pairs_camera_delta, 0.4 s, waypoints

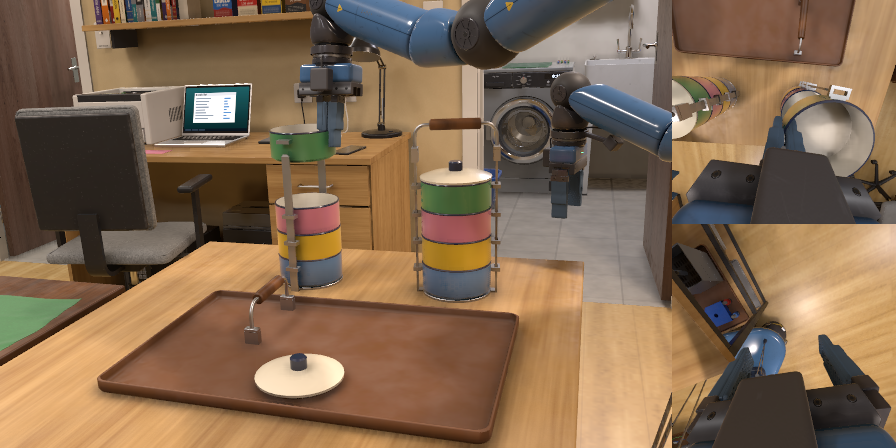R 458 -37 1422, 5 96 27, 54 -25 81, 94. L -10 -140 1198, -2 99 11, -90 -6 42, 7. Base. Camera 436, -5 -96 -27

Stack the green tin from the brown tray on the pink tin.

R: position x=+0 y=+0 z=+0 | L: position x=+1 y=+21 z=+5 rotation rx=+0.1 ry=-0.1 rz=+0.2 grip=-7 | base forward=+0 left=+0 turn_left=+0.0
